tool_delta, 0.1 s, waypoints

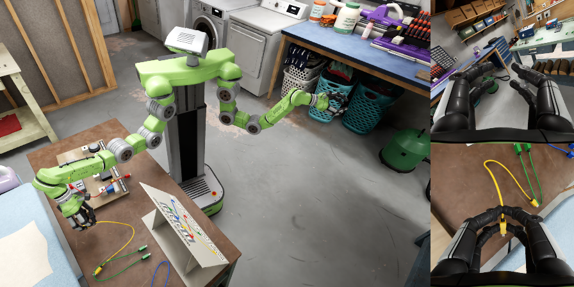R -480 971 453, 42 88 -24, 11 -31 -94, 0, tips 19 -4 147, 18 6 146, -18 12 146, -18 -9 145. L 701 687 986, 99 10 -9, -13 48 -87, 29, tips 18 23 147, 18 -23 146, -18 -23 146, -18 23 146. Base. Camera 1078, 4 71 70, 100 -6 0

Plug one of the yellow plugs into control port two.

R494459467476526528501t499532478i500458467m500458470r500541471 L501500500500499500501t500501500i500500500m500500500r500500500 B500500500
